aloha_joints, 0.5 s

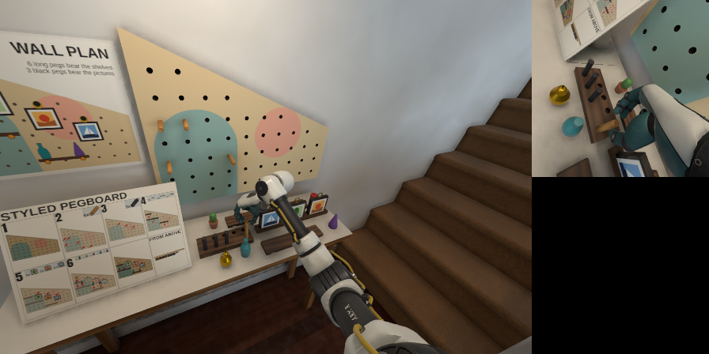R joints 35 37 93 54 -87 -25, 563 -385 113, 0 0 -100, 86 50 0, 27, tips 15 26 124, 24 67 125, 7 68 125, -10 40 66, -22 39 60. Torso joints 248. Base. Head -40 26. Camera 124 -63 647, 63 -57 -52, -64 -77 8
[0.611, 0.639, 1.615, 0.941, -1.512, -0.428, 0.28, 0.015, 0.026, 0.124, 0.024, 0.067, 0.125, 0.007, 0.068, 0.125, -0.010, 0.040, 0.066, -0.022, 0.039, 0.060, 0.248, 0.000, 0.000, 0.000, -0.695, 0.458]

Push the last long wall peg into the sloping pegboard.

[0.578, 0.620, 1.582, 0.924, -1.460, -0.465, 0.28, 0.015, 0.025, 0.124, 0.024, 0.067, 0.125, 0.007, 0.068, 0.125, -0.010, 0.040, 0.066, -0.022, 0.039, 0.059, 0.249, 0.000, 0.000, 0.000, -0.694, 0.458]
